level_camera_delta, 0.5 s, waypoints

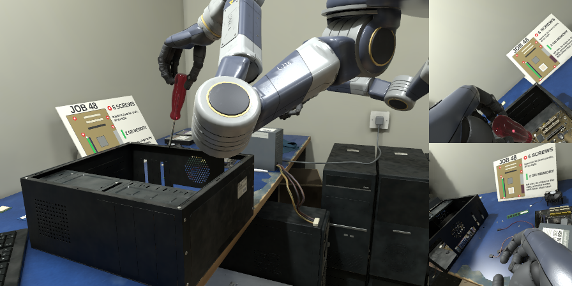R 251 195 1187, -20 56 -80, -95 9 30, 8, tips 18 30 106, 18 64 108, 7 43 74, -10 40 66, -21 40 59. L -79 43 796, -25 96 13, 81 28 -51, 22, tips 16 -28 125, 22 -67 126, 4 -63 125, -13 -59 121, -28 -61 109. Base. Camera 411, 0 24 97, 100 2 0

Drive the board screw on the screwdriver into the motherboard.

R495502501500500500501t500499500i500500500m500500500r500500499l499500499 L495503502500500500485t504475492i498521493m501504499r500500500l500500500 B500499595
